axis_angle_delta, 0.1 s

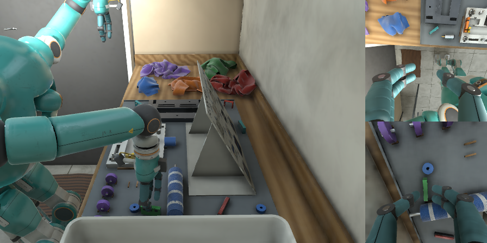R 509 -330 57, 0 -1 -100, 19 98 -1, 23, tips 0 -21 145, 12 20 147, -12 19 147. L 287 333 320, 0 0 -100, 0 -100 0, 42, tips 0 30 145, 12 -29 146, -12 -29 146. Base. Camera 584 -901 606, 1 87 -49, 100 -2 0

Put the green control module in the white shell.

right position: 0.0 0.0 -1.5; rotation: -0.18 -0.73 -0.66 0.1; gripper: 2.3; thumb: 0.0 0.1 0.0; index: 0.0 0.0 0.0; middle: 0.0 0.0 0.0
left position: 0.0 0.0 0.0; gripper: 4.2; thumb: 0.0 0.0 0.0; index: 0.0 0.0 0.0; middle: 0.0 0.0 0.0
